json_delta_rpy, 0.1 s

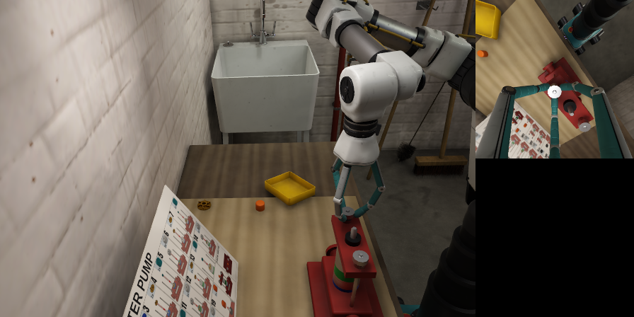R 382 102 223, 0 0 -100, -39 92 0, 24, tips 0 -18 199, 15 10 199, -16 9 200. Camera 560 731 788, 7 -83 -56, -100 -5 -5

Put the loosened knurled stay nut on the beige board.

{"arm": {"position": {"x": 0.4, "y": 0.4, "z": 0.3}, "rotation": {"roll": 0.1, "pitch": 0.0, "yaw": 11.7}, "grip": 0.05, "index": {"index_x": -1.1, "index_y": -0.3, "index_z": 0.0}, "middle": {"middle_x": 1.7, "middle_y": -1.2, "middle_z": -0.9}}}
